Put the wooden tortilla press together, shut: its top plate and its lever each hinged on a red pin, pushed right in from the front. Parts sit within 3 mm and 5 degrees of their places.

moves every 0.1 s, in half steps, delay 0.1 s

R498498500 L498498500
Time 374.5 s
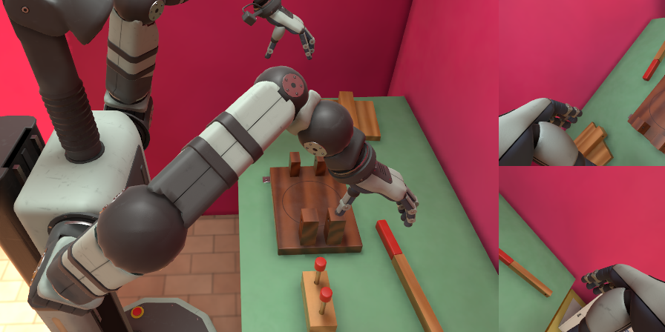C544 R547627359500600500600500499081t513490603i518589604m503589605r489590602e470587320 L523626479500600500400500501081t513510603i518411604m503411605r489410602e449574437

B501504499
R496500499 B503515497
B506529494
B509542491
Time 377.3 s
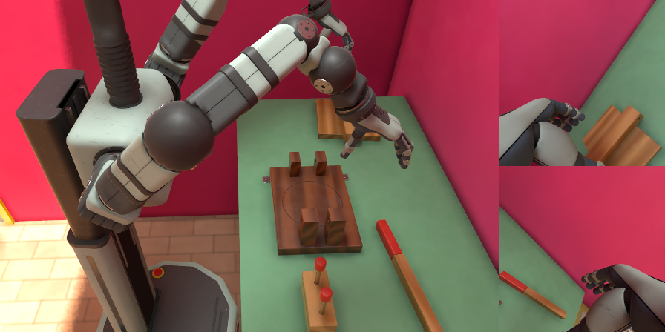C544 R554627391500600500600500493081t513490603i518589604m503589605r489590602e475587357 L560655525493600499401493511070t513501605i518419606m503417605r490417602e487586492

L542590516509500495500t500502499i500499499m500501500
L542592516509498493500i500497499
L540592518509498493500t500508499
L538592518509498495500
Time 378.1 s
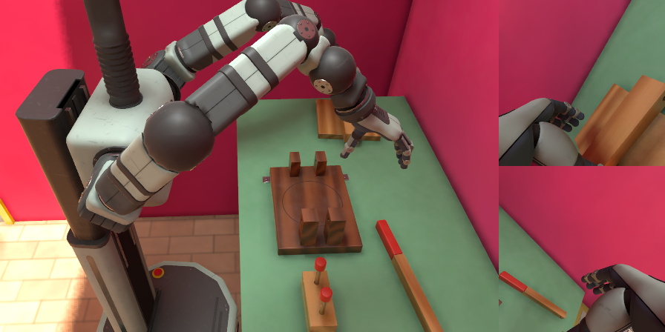C544 R554627391499600500600501493081t513490603i518589604m503589605r489590602e475587357 L578695533500599511400499508072t513503605i518418605m503418605r490418602e507611497

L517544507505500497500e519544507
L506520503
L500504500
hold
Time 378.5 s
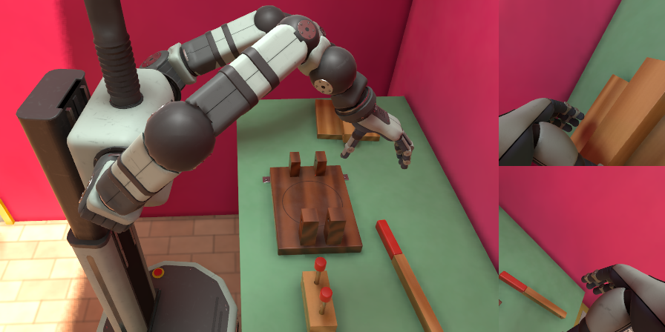C544 R554627391499600500600501493081t513490603i518589604m503589605r489590602e475587357 L581701535501599513400500508072t513503605i518418605m503418605r490417602e509616498

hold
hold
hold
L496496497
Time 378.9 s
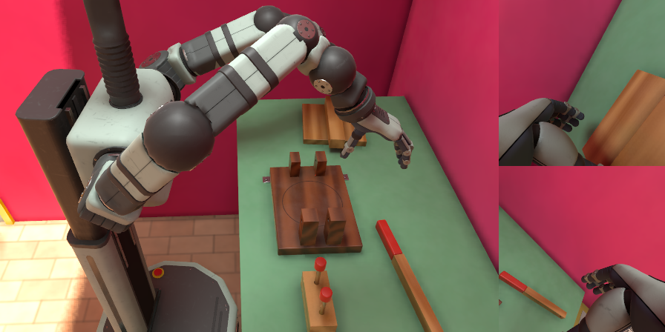C544 R554627391499600500600501493081t513490603i518589604m503589605r489590602e475587357 L581701535501599513400500508072t513503605i518418605m503418605r490417602e509616497

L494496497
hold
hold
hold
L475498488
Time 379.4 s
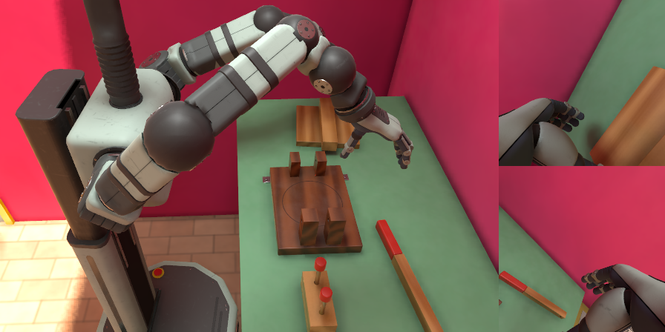C544 R554627391499600500600501493081t513490603i518589604m503589605r489590602e475587357 L580701534501599513400500508072t513503605i518418605m503418605r490417602e509616497

L451498477
L432496468
L424496465
L436498468500502500500
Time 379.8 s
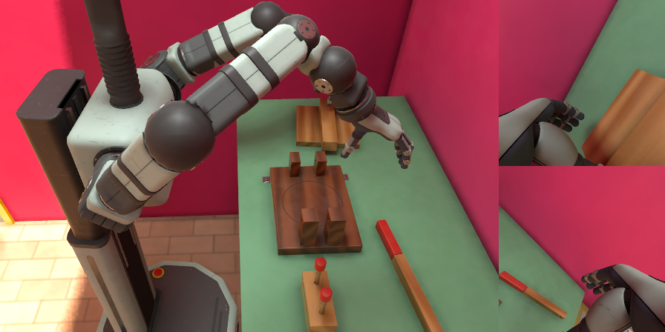C544 R554627391499600500600501493081t513490603i518589604m503589605r489590602e475587357 L570701530501599513400500508072t513503605i518418605m503418605r490417602e506608490

R498500500 L455500477
L477500491
hold
L498498500
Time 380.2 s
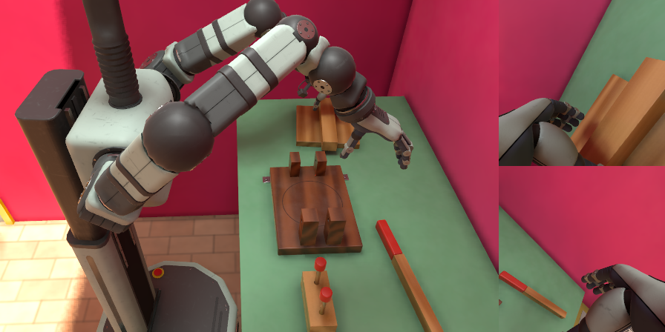C544 R554628391499600500600501493081t513490603i518589604m503589605r489590602e475587357 L562701526502599513400500509072t513503605i518418605m503418605r490417602e505606487

hold
L498500498t500499500i500503500m500502500r500502500
L498514498t500496500i500506500m500505500r500505500
L498530500i500506500m500505500r500505500
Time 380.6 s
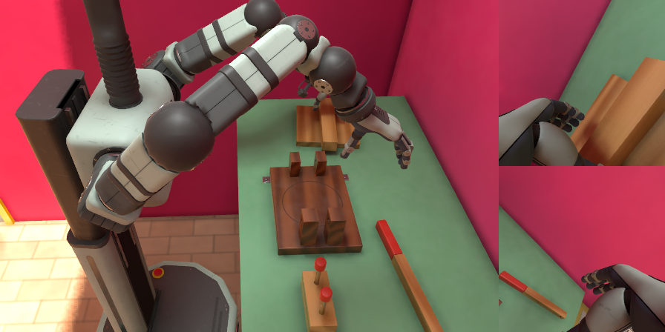C544 R554627391499600500600501493081t513490603i518589604m503589605r489590602e475587357 L562702525501599513400500509068t513502605i518421605m503420605r490420602e505607487

L498538500500500502500t500496500i500506500m500505500r500505500
L498538500t500497500i500506500m500505500r500505500
L498532500t500496500i500506500m500505500r500505500
L498526500i500506500m500505500r500505500
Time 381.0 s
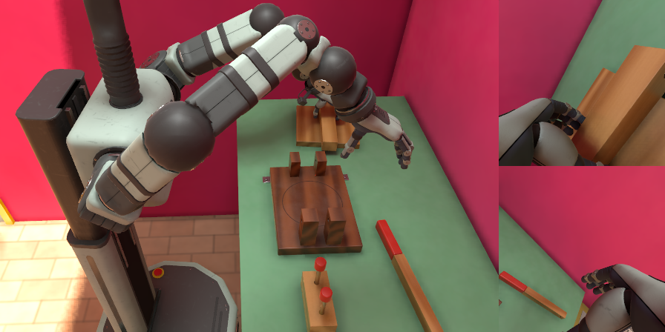C544 R554628391499600500600501493081t513490603i518589604m503589605r489590602e475587357 L562710526500599513400499509057t513497605i518429605m504427605r490426602e508612488

L496514499t500497500i500506500m500505500r500505500
Lt500497500i500505500m500505500r500505500
Lt500496500i500500501m500505500r500505500
Li500499500m500501500r500505500
